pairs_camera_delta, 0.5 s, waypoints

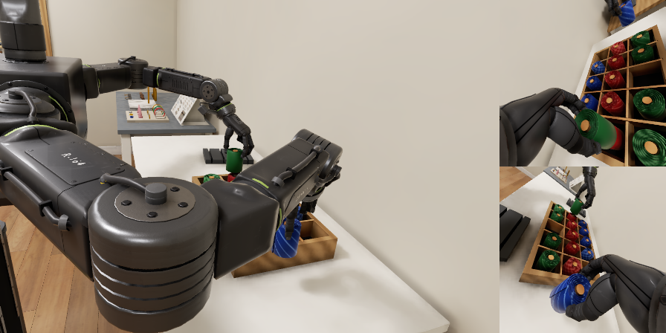R 78 114 641, -10 93 36, 15 -34 93, 46, tips 13 8 105, 20 67 105, 5 66 105, -9 35 47, -18 35 43. L -40 -44 1018, -9 92 37, -91 -22 34, 46, tips 13 -4 105, 21 -62 105, 5 -63 104, -8 -35 47, -18 -35 43. Base. Camera 488, 9 -93 -36

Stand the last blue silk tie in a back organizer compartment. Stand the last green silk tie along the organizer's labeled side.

R: position x=+67 y=-34 z=+113 rotation rx=-1.2 ry=+11.1 rz=+3.7 grip=-14 thumb thumb_x=+2 thumb_y=+28 thumb_z=-6 index index_x=-1 index_y=-15 index_z=-3 middle middle_x=+0 middle_y=-13 middle_z=-4 ring ring_x=+0 ring_y=+0 ring_z=+0 little little_x=+0 little_y=+0 little_z=+0 | L: position x=-10 y=+54 z=-132 rotation rx=-0.4 ry=+0.1 rz=+0.1 grip=-15 thumb thumb_x=+3 thumb_y=-26 thumb_z=-3 index index_x=-3 index_y=+19 index_z=-5 middle middle_x=+0 middle_y=+6 middle_z=-2 ring ring_x=+0 ring_y=+0 ring_z=+0 little little_x=+0 little_y=+0 little_z=+0 | base forward=+0 left=+0 turn_left=+0.0
